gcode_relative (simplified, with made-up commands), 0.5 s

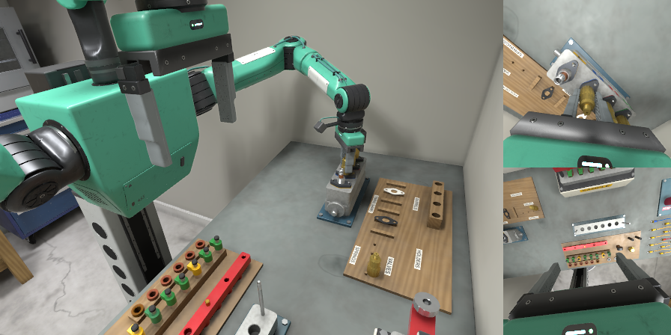R 465 -186 474, 0 0 -100, 0 -100 0, 110. L 521 363 141, 0 0 -100, -54 84 0, 28. Base. Camera 674 -411 592, -47 73 -50, 87 49 -9

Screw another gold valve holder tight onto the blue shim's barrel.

T2 G91 G1 X-0.1 Y0.8 Z-0.1 A0.2 B-0.3 C-21.9 S18.8
